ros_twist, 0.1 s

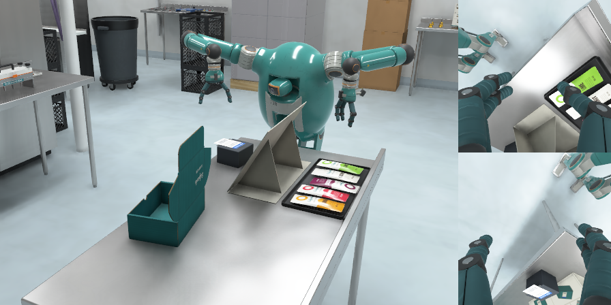R 369 -262 164, 9 9 -99, -64 77 1, 126, tips 0 -73 146, 12 72 146, -12 72 147. L 359 379 164, 0 0 -100, 71 70 0, 67, tips 0 43 146, 12 -41 147, -12 -41 147. Base. Camera 2329 869 797, -82 -44 -37, -48 88 1

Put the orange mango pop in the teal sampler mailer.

right_twist: {linear: {x: 0.000, y: 0.000, z: 0.000}, angular: {x: 0.00, y: 0.00, z: 0.00}}
right_gripper: {position: 0.126}
right_thumb: {thumb_x: 0.000, thumb_y: 0.000, thumb_z: 0.000}
right_index: {index_x: 0.000, index_y: 0.000, index_z: 0.000}
right_middle: {middle_x: 0.000, middle_y: 0.000, middle_z: 0.000}
left_twist: {linear: {x: 0.000, y: 0.000, z: 0.000}, angular: {x: 0.00, y: 0.00, z: 0.00}}
left_gripper: {position: 0.067}
left_thumb: {thumb_x: 0.000, thumb_y: 0.000, thumb_z: 0.000}
left_index: {index_x: 0.000, index_y: 0.000, index_z: 0.000}
left_middle: {middle_x: 0.000, middle_y: 0.000, middle_z: 0.000}
cmd_vel: {linear: {x: -0.006, y: 0.176}, angular: {z: -0.36}}
